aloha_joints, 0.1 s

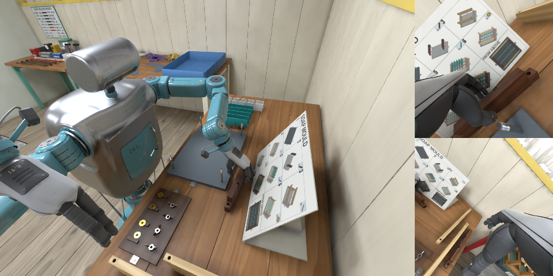R joints 113 72 -41 110 90 -115 34, 415 -387 367, 0 0 -100, 100 0 0, 96, tips 15 -12 123, 21 106 124, 4 106 125. L joints 102 22 -96 99 51 -74 80, 579 41 55, 0 0 -100, -100 8 0, 44, tips 15 -18 124, 21 -76 125, 4 -77 125. Torso joints 213. Base. Camera 688 -450 660, -33 70 -63, 92 38 -7
[1.772, 0.387, -1.683, 1.733, 0.898, -1.300, 1.399, 0.46, 0.015, -0.018, 0.124, 0.021, -0.076, 0.125, 0.004, -0.077, 0.125, 1.977, 1.251, -0.719, 1.912, 1.576, -2.010, 0.601, 1.00, 0.015, -0.012, 0.123, 0.021, 0.106, 0.124, 0.004, 0.106, 0.125, 0.213, 0.000, 0.000, 0.000]

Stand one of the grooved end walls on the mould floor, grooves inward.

[1.769, 0.384, -1.709, 1.729, 0.886, -1.279, 1.416, 0.46, 0.016, -0.017, 0.124, 0.021, -0.077, 0.125, 0.004, -0.077, 0.125, 1.976, 1.253, -0.719, 1.913, 1.576, -2.008, 0.601, 1.00, 0.015, -0.012, 0.123, 0.021, 0.106, 0.124, 0.004, 0.106, 0.125, 0.213, 0.000, 0.000, 0.000]
